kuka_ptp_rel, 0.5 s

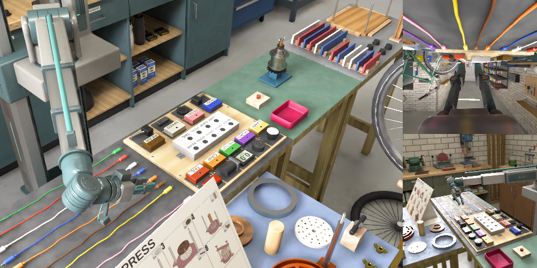R joints 29 85 169 134 55 -111 66, 716 -176 71, 1 86 -50, -100 -2 -6, 20. Torso joints 624. Camera 1369 -743 960, -49 60 -63, 75 66 5

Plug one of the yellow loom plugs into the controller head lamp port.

PTP_REL {A1 -0.82, A2 -0.75, A3 2.0, A4 2.1, A5 0.78, A6 0.56, A7 2.16}
